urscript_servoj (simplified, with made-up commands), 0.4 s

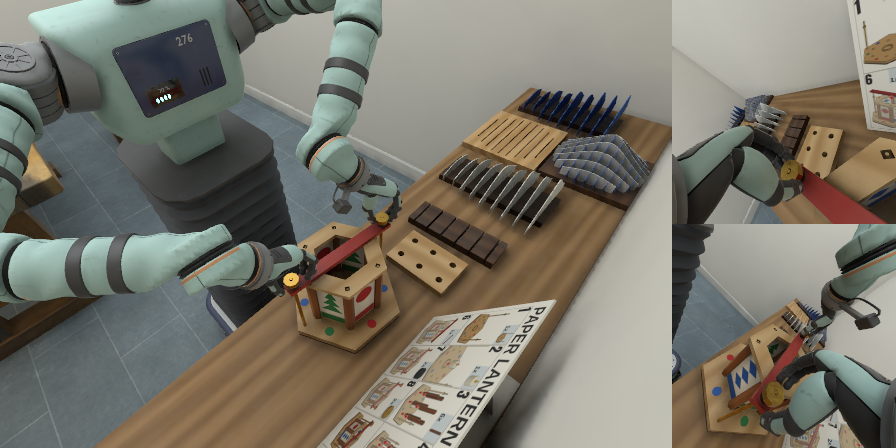R joints 67 50 -69 89 121 -60 -28, 485 -88 201, 1 3 -100, 7 100 3, 39, tips 12 14 104, 20 65 105, 5 65 105. L joints 107 29 -119 91 112 -92 173, 500 131 201, 0 1 -100, -46 -89 -1, 19, tips 12 -23 104, 20 -55 105, 4 -54 105. Torso joints 330. Base. Camera 785 -234 689, -51 44 -74, 70 71 -7
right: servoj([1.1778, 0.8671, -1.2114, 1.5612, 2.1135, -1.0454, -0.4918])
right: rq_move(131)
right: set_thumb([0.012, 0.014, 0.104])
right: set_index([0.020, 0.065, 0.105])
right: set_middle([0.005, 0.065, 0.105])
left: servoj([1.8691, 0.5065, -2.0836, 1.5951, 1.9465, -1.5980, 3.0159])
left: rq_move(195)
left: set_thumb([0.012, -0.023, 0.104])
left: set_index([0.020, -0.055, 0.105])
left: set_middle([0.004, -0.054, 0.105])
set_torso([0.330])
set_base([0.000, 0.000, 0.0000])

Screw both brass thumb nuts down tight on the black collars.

right: servoj([1.1740, 0.8790, -1.2158, 1.5943, 2.0953, -1.0317, -0.4718])
right: rq_move(132)
right: set_thumb([0.012, 0.013, 0.104])
left: servoj([1.8692, 0.5069, -2.0833, 1.5939, 1.9479, -1.5985, 3.0151])
left: rq_move(243)
left: set_thumb([0.016, -0.045, 0.096])
left: set_index([0.018, -0.043, 0.102])
left: set_middle([0.004, -0.045, 0.100])
